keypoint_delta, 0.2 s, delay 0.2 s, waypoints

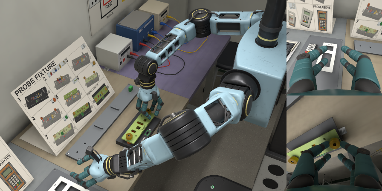R 27 1013 1022, 8 99 -12, 82 0 57, 23, tips 19 -18 132, 19 21 131, -19 17 131, -19 -17 131. L -209 969 698, -77 58 26, 33 0 95, 32, tips 19 24 131, 19 -24 131, -19 -24 131, -19 24 131. Base. Camera 1080, 0 67 74, 100 0 0

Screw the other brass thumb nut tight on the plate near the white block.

R500501501490501521466501467t500526485i500460476m500465478r500535478 L500500500502500505499500496t500500500i500500500m500501500r500500500 B500499500
